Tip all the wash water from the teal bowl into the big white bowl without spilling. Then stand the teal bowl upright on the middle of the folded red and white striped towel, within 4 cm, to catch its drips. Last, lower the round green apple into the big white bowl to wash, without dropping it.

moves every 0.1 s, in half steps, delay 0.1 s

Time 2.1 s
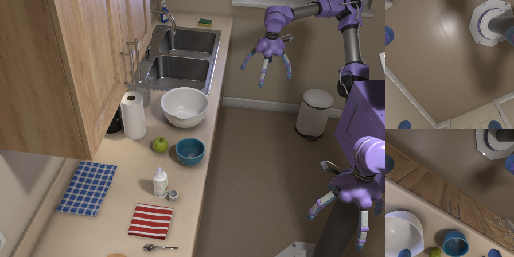C542 R589744623500600500468500405195t500390679i609500679m500609679r391500679 L623744425500600500490500599195t500610679i610500679m500390679r390500679

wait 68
Rt500499499i499500500m500512494r488500494
Rt500517505i483500505m500513494r487500494
Rt500527508i483500505m500513494r487500494
Rt500527507i482500504m500509495r491500495
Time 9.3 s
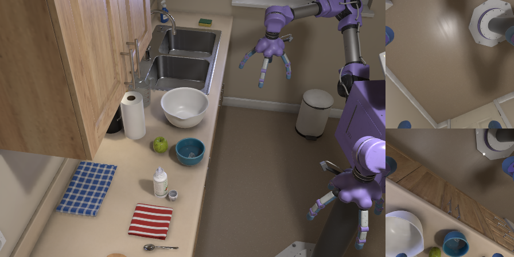C542 R589744623500600500468500405195t500399682i601500682m500620674r380500674 L623744425500600500490500599195t500610679i610500679m500390679r390500679

Rt500528504i482500503
Rt500528502i482500502
Rt500526500i482500501
Rt500518499i482500501
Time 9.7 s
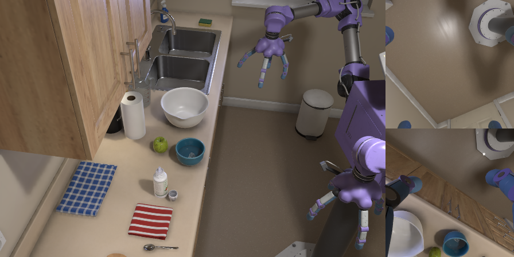C542 R589744623500600500468500405170t500437688i579500685m500626670r374500670 L623744425500600500490500599195t500610679i610500679m500390679r390500679

Rt500511498i482500500
Rt500508498i482500499
Rt500507498i483500498
Rt500507497i483500497
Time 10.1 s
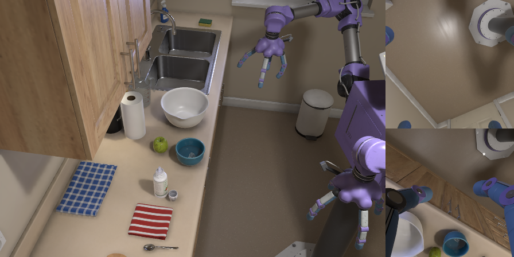C542 R589744623500600500468500405154t500453686i557500685m500627670r373500670 L623744425500600500490500599195t500610679i610500679m500390679r390500679

Rt500506497i484500497
Rt500505497i487500497
Rt500506496i491500496
R498502496i494500497
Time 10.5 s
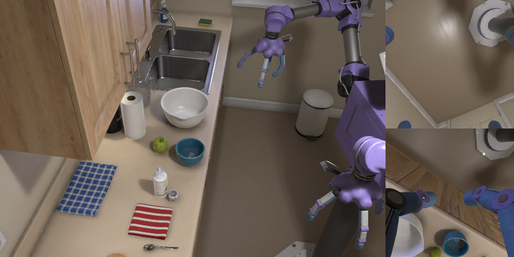C542 R589744623500600500468500405146t500461682i539500682m500627670r373500670 L623744425500600500490500599195t500610679i610500679m500390679r390500679

R489506488494502501500t500503498i497500498
R478510475489506502500
R460518460482512505500
R445524442475516507500
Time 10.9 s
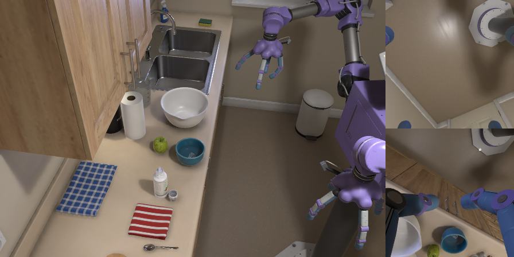C542 R584746617498600492463492407142t500465679i535500679m500627670r373500670 L623744425500600500490500599195t500610679i610500679m500390679r390500679

R433528428470520508500
R424530420466524510500
R422532416465526512500
R425532415465528512500
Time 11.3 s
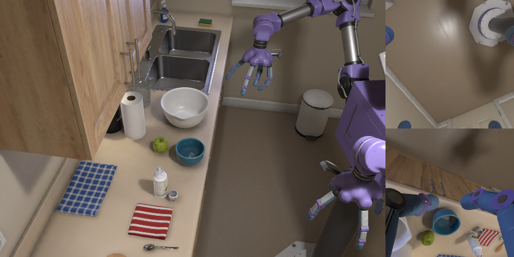C542 R571752602491596474452473417142t500465679i535500679m500627670r373500670 L623744425500600500490500599195t500610679i610500679m500390679r390500679

R428534418465528512500
R432534423466528513500
R439534430468530514500
R446534438468532514500
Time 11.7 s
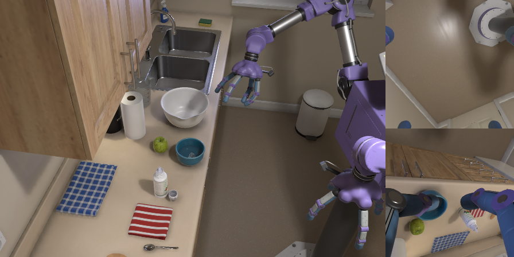C542 R555759584477587456439452437142t500465679i535500679m500627670r373500670 L623744425500600500490500599195t500610679i610500679m500390679r390500679

R453532445468534514500
R461532455471534514500
R468530465474534513500
R477530474475536512500
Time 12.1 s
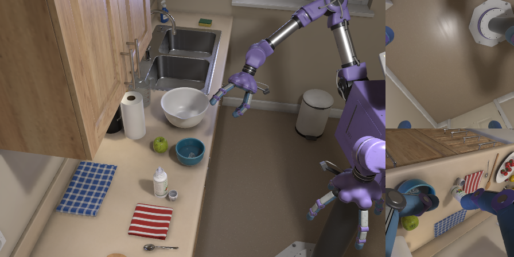C542 R545766573458573447432436465142t500465679i535500679m500627670r373500670 L623744425500600500490500599195t500610679i610500679m500390679r390500679

R484528481475536512500
R492522487478532511500
R496514492484524508500
R500510497490516503500
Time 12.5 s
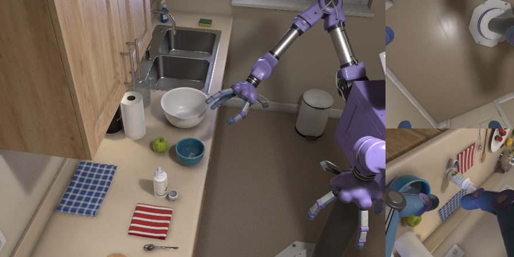C542 R541770570439560448432427495142t500465679i535500679m500627670r373500670 L623744425500600500490500599195t500610679i610500679m500390679r390500679

R500510500494512501500
R500508503493510503500
R502506504493510503500
R503506502492510501500
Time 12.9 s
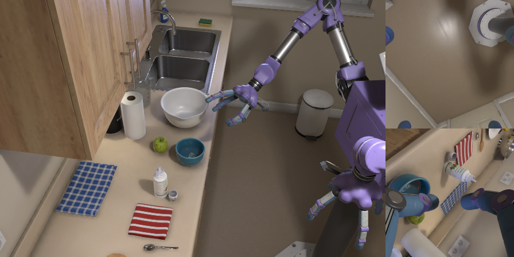C542 R541772570434557451433426504142t500465679i535500679m500627670r373500670 L623744425500600500490500599195t500610679i610500679m500390679r390500679

R503510502489518502500
R506516509482530505500
R508518516478534504500
R509516521474534502500
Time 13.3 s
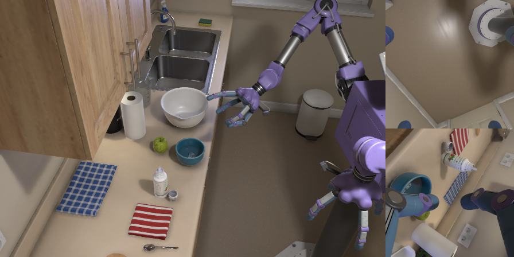C542 R542774572425550457437426523142t500465679i535500679m500627670r373500670 L623744425500600500490500599195t500610679i610500679m500390679r390500679

R507516525473534500500
R507516525472532498500
R506516526471530496500
R506516523469528495500
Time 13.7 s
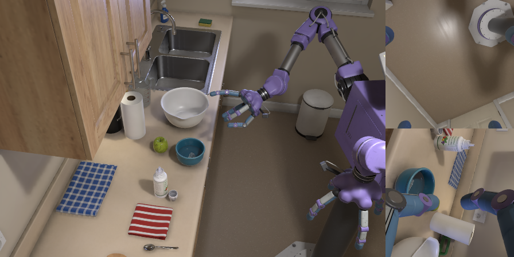C542 R543777577416543466445434552142t500465679i535500679m500627670r373500670 L623744425500600500490500599195t500610679i610500679m500390679r390500679

R502516521466526493500
R498516516465522495500
R497516515463520494500
R495516514463518494500
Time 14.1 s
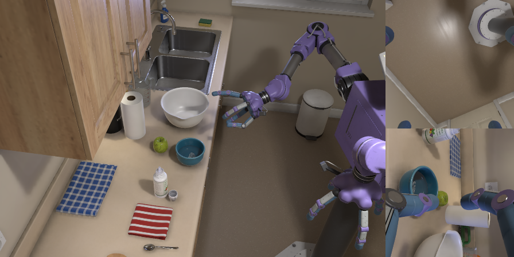C542 R543781581412539471455453576142t500465679i535500679m500627670r373500670 L623744425500600500490500599195t500610679i610500679m500390679r390500679

R493516510461516492500
R493518507460516494500
R491518506460514494500
R490516503460512494500
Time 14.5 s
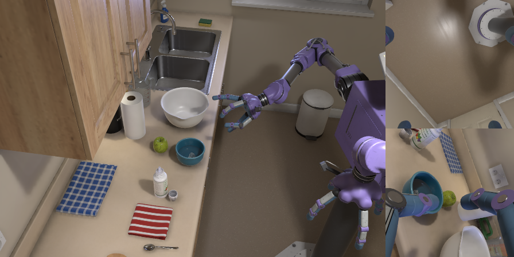C542 R541785584411535472463481591142t500465679i535500679m500627670r373500670 L623744425500600500490500599195t500610679i610500679m500390679r390500679

R489516502460512494500
R489518502459512493500
R486518500459510493500
R484518498459510493500
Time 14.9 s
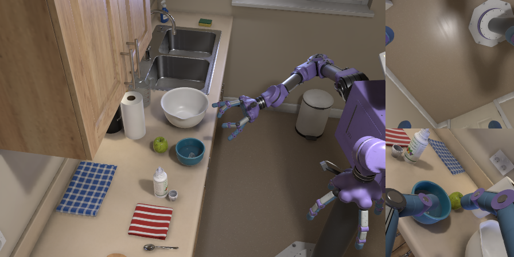C542 R539788584410531469471512595142t500465679i535500679m500627670r373500670 L623744425500600500490500599195t500610679i610500679m500390679r390500679

R482518497459510493500
R481518496460510494500
R479518495460508494500
R479520492460508494500
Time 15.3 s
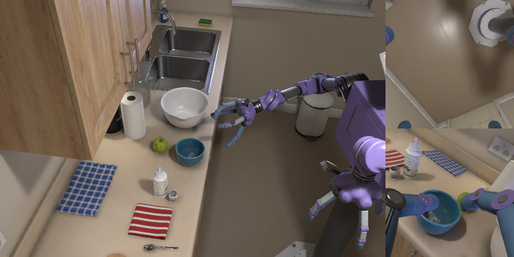C542 R535792583409525467480542589142t500465679i535500679m500627670r373500670 L623744425500600500490500599195t500610679i610500679m500390679r390500679

R480520491462508495500
R481516489465508495500
R485512490473506496500
R490510493485504497500
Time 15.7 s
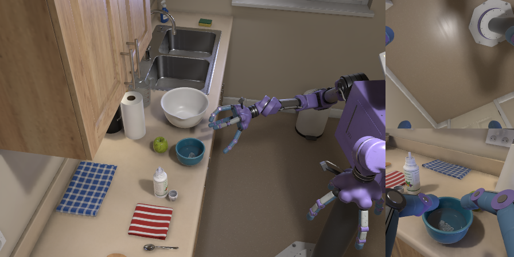C542 R530795581408520466487565575142t500465679i535500679m500627670r373500670 L623744425500600500490500599195t500610679i610500679m500390679r390500679

R495504497491502499500
hold
hold
hold
hold
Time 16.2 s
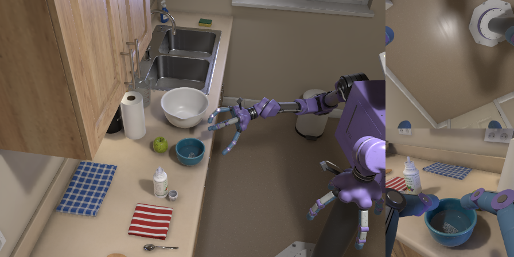C542 R529796580408519466488570571142t500465679i535500679m500627670r373500670 L623744425500600500490500599195t500610679i610500679m500390679r390500679

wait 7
R491506499
R480512498
R463520494
R448528490500502500500
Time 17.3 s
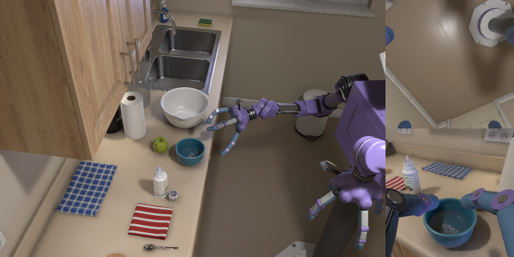C542 R526798580408519466488569571142t500465679i535500679m500627670r373500670 L623744425500600500490500599195t500610679i610500679m500390679r390500679

R438532481
R432532474
R434526473
R438520473
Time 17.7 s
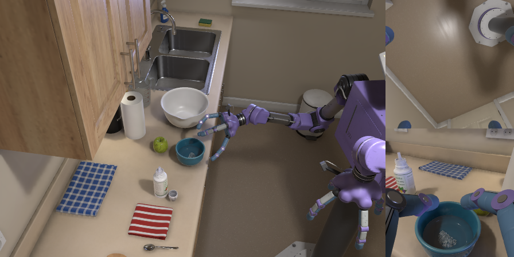C542 R514804576408519467488569571142t500465679i535500679m500627670r373500670 L623744425500600500490500599195t500610679i610500679m500390679r390500679

R447514478
R455510481501500498500
R465506487
R472502490500500500500
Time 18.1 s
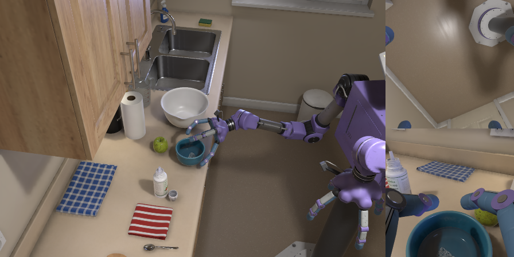C542 R501807571408519466488569571142t500465679i535500679m500627670r373500670 L623744425500600500490500599195t500610679i610500679m500390679r390500679

R482502495
R490500498
R496500499
hold
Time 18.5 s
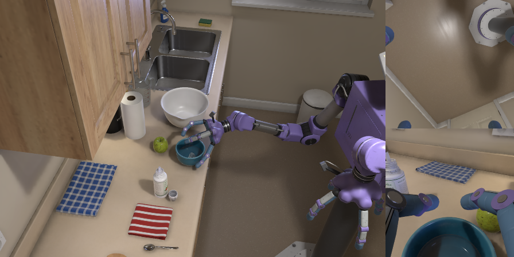C542 R498808570408519466488569571142t500465679i535500679m500627670r373500670 L623744425500600500490500599195t500610679i610500679m500390679r390500679

hold
hold
Rm500488507r512500507
Rm500483508r517500508
Rm500483508r517500508
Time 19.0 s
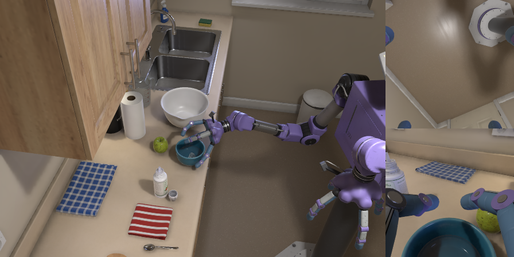C542 R498808570408519466488569571140t500465679i535500679m500625671r375500672 L623744425500600500490500599195t500610679i610500679m500390679r390500679

Rm500483507r517500507
Rm500483506r517500506
Rm500483505r517500505
Rm498483505r517502505
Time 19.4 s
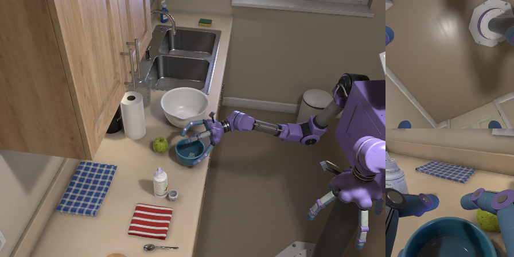C542 R498808570408519467489569571122t500465679i535500679m501607680r392499680 L623744425500600500490500599195t500610679i610500679m500390679r390500679

Rm497486504r514504504
Rm496488503
Rm495488503
hold
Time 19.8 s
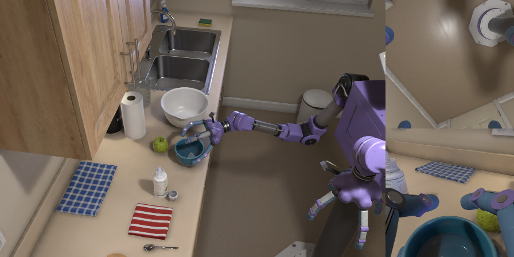C542 R498808570408519466488569571119t500465679i535500679m503603681r395497680 L623744425500600500490500599195t500610679i610500679m500390679r390500679

hold
hold
hold
R501494498
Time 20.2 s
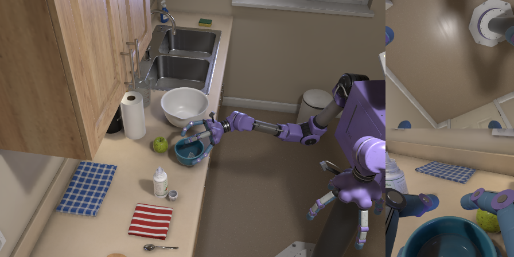C542 R498808570408519466488569571119t500465679i535500679m503604681r395497680 L623744425500600500490500599195t500610679i610500679m500390679r390500679

hold
hold
hold
hold
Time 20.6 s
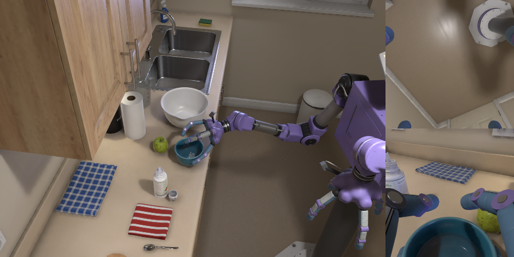C542 R498808569408519466488569571119t500465679i535500679m502604681r395497680 L623744425500600500490500599195t500610679i610500679m500390679r390500679

hold
hold
hold
hold
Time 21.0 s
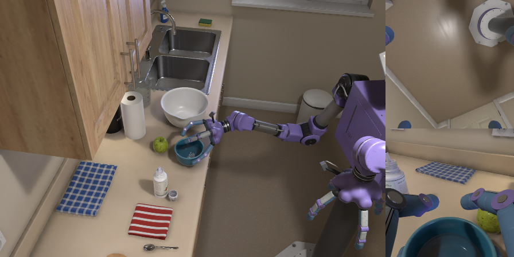C542 R498808569408519466488569571119t500465679i535500679m502604681r395497680 L623744425500600500490500599195t500610679i610500679m500390679r390500679

hold
R500492500
R500486500
R499474502
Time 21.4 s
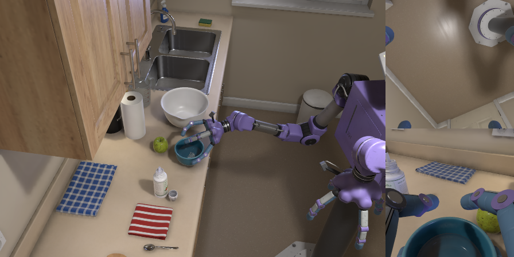C542 R498807569408519466488569571119t500465679i535500679m502604681r395497680 L623744425500600500490500599195t500610679i610500679m500390679r390500679

R498460503
R497444505500498500500
R494434508
R491422513500496500500
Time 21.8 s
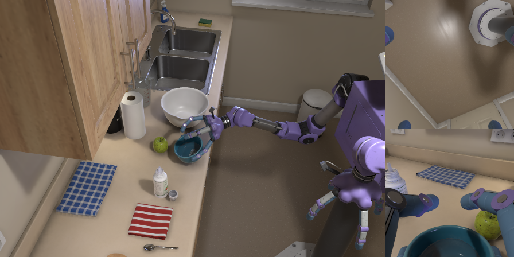C542 R497798570408518466488569571119t500465679i535500679m502604681r395498680 L623744425500600500490500599195t500610679i610500679m500390679r390500679

R487418518501496498500
R486414524501496498500
R485418531501494498500
R484424540500494500500
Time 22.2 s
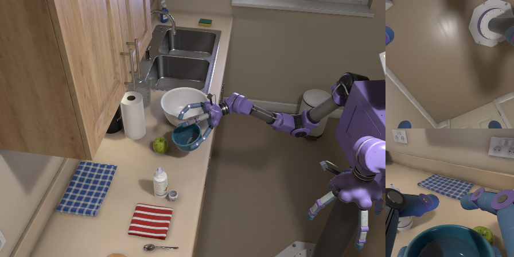C542 R494783574409519464486569571119t500465679i535500679m502604681r395498680 L623744425500600500490500599195t500610679i610500679m500390679r390500679

R481432548500494500500
R479440558500494500500
R479446568501494498500
R480454577501494498500
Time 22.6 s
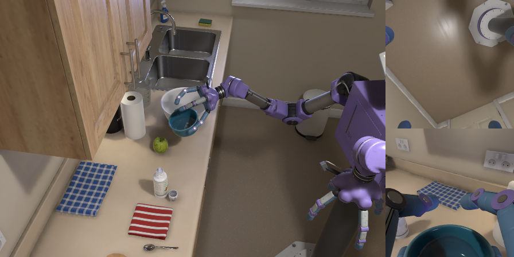C542 R490768584411519459483569570119t500465679i535500679m502604681r395497680 L623744425500600500490500599195t500610679i610500679m500390679r390500679

R480460581502496501500
R482464585500498500500
R483468586500498500500
R488470587
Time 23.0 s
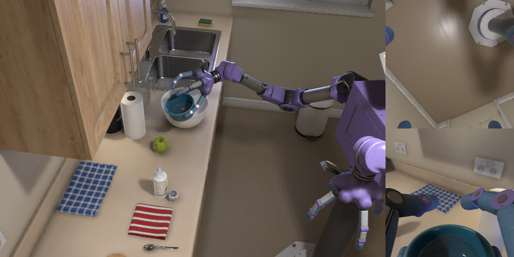C542 R486759603413520456480569569119t500465679i535500679m502604681r395498680 L623744425500600500490500599195t500610679i610500679m500390679r390500679

R489476588
R491478589
R493480590
R497482591500504500500
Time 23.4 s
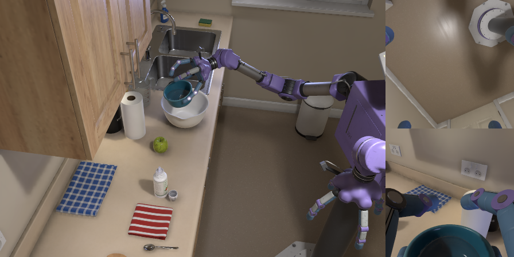C542 R483755620413519455480569569119t500465679i535500679m502604681r395497680 L623744425500600500490500599195t500610679i610500679m500390679r390500679

R500484590
R501490589500504500500
R502496587500504500500
R506506585501504498500
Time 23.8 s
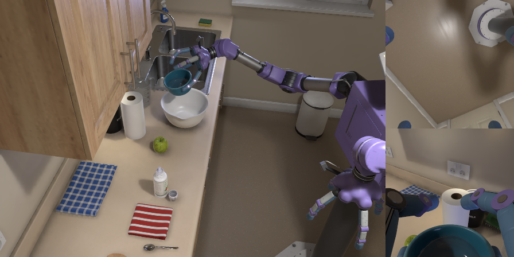C542 R483752640412519457481570569119t500465679i535500679m502604681r395498680 L623744425500600500490500599195t500610679i610500679m500390679r390500679

R508518582501506498500
R508532576500506500500
R509542570500504500500
R510546559504504501500
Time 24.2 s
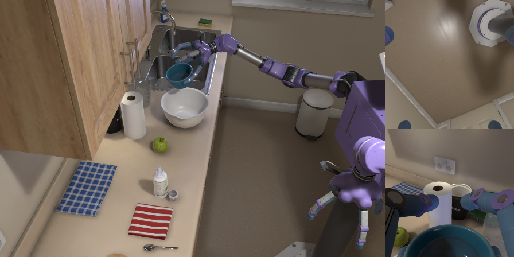C542 R484757659411519460483570570119t500465679i535500679m502604681r395498680 L623744425500600500490500599195t500610679i610500679m500390679r390500679

R511546547507504500500
R511542530512504501500
R510534517516504502500
R507524500520502502500
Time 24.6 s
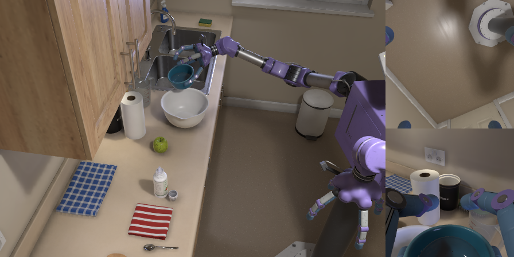C542 R486766668410520462484566574119t500465679i535500679m502604681r395498680 L623744425500600500490500599195t500610679i610500679m500390679r390500679

R504514491523502502500
R504506488520500502500
R504502488516500502500
R503502492512500501500
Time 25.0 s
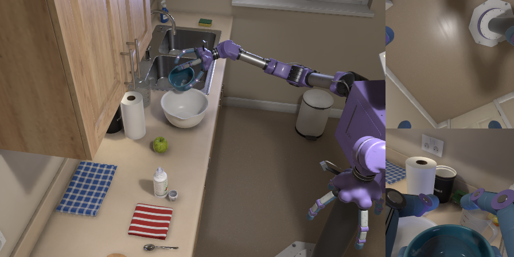C542 R487771667409523467484554583119t500465679i535500679m502604681r395497680 L623744425500600500490500599195t500610679i610500679m500390679r390500679

R503500492508498499500
hold
hold
R500498500
